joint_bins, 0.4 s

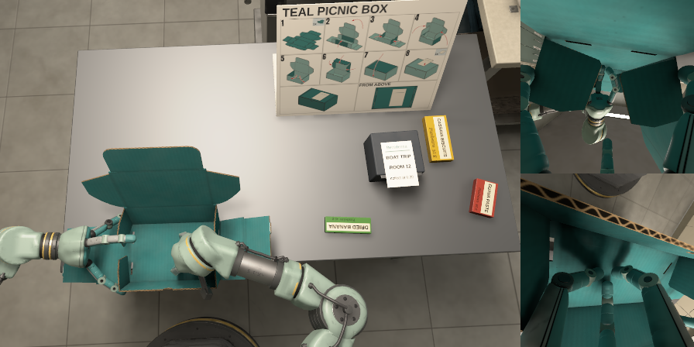R joints 74 34 -76 106 -126 97 143, 482 -74 20, 2 31 -95, 22 93 30, 14, tips 0 -14 145, 14 8 147, -13 8 146. L joints 50 38 -51 91 -79 70 43, 503 46 78, -5 -95 -31, 79 16 -59, 142, tips 0 102 133, 90 -52 133, -74 -43 143. Torso joints 334. Base. Camera 419 -253 1016, 25 -1 -97, -5 -100 0

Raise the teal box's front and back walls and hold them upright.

128 128 128 128 128 128 128 49 128 128 128 128 128 128 128 128 128 128 128 128 128 128 128 128 255 128 125 131 124 130 130 132 130 130 128 128 128 128
